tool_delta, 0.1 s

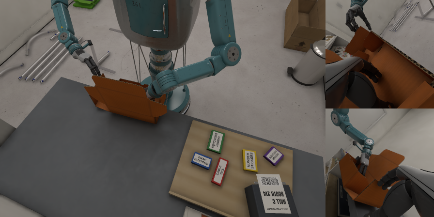R -337 662 610, 39 77 -50, 48 -63 -60, 69, tips 15 4 124, 21 88 125, 4 89 125. L -108 722 458, -7 98 -17, 95 1 -30, 62, tips 14 -9 124, 20 -89 125, 4 -84 125. Base. Camera 1499, -2 85 53, 100 3 0

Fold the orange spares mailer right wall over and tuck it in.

R503527497508510488502t500500500i501504500m500499500 L503502511499501500483t502494500i500507500m500498500
